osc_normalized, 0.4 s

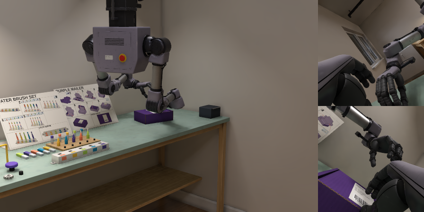R 488 -11 90, 35 56 -75, 40 64 66, 21, tips 15 29 125, 22 65 125, 5 65 125, -12 65 122, -32 66 109. L 514 56 183, -6 -65 -76, 7 75 -66, 47, tips 15 -16 125, 23 -78 126, 5 -78 126, -14 -78 122, -35 -78 110. Base. Camera -2168 -1206 693, 89 40 -19, 41 -91 0

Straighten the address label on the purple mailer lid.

[-0.002, -0.001, -0.034, 0.000, 0.000, 0.000, 0.47, -0.005, -0.015, 0.001, 0.000, 0.000, 0.000, 0.000, 0.000, 0.000, 0.000, 0.000, 0.000, 0.000, 0.000, 0.000, 0.000, 0.000, 0.000, 0.000, 0.000, 0.000, 0.02, 0.000, 0.000, 0.000, 0.000, 0.000, 0.000, 0.000, 0.000, 0.000, 0.000, 0.000, 0.000, 0.000, 0.000, 0.000, 0.000, 0.000, 0.000]
